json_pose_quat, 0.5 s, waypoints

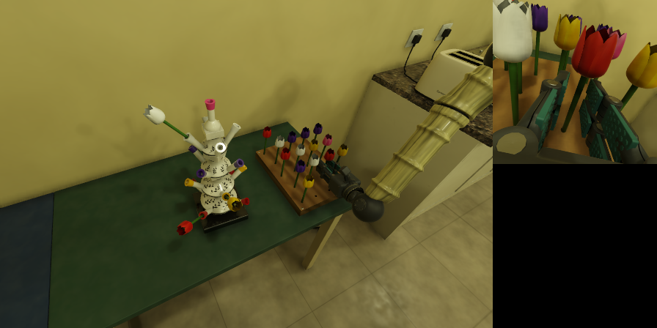R 599 -574 60, 77 -60 -21, -62 -78 -3, 26. Base. Camera 506 109 706, 38 -58 -72, -82 -57 3
{"arm": {"position": [0.599, -0.574, 0.060], "rotation": [0.197, 0.732, -0.264, 0.596], "gripper": 0.026}, "base": [0.000, 0.000, 0.000]}

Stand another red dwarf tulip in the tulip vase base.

{"arm": {"position": [0.599, -0.574, 0.059], "gripper": 0.000}}
